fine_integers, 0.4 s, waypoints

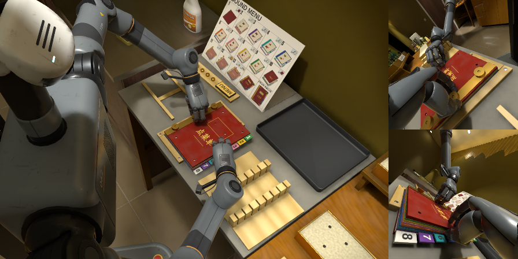R 425 261 41, 7 64 -77, 8 76 64, 12, tips 17 33 124, 25 61 125, 6 61 124, -14 61 121. L 368 430 48, 0 1 -100, -31 95 1, 15, tips 20 -30 123, 25 -63 123, 6 -62 123, -13 -42 57. Base. Camera 262 -395 1042, 8 61 -79, 99 -13 -1
42473,26142,4116,1563,29139,10540,1209,1690,3252,12357,2479,6125,12484,560,6096,12437,-1386,6136,12077,36850,42954,4844,-4884,30998,104,1545,1988,-3041,12276,2500,-6312,12338,560,-6160,12316,-1349,-4215,5683,0,0,0

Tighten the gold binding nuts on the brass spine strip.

42427,26183,4113,1558,29133,10551,1054,1771,3408,12332,2459,6182,12471,560,6030,12437,-1344,6067,12074,36730,43000,4828,-1792,31310,101,86,2114,-6515,10643,2409,-4702,11739,560,-4582,11527,-1349,-4315,5583,-3,0,7
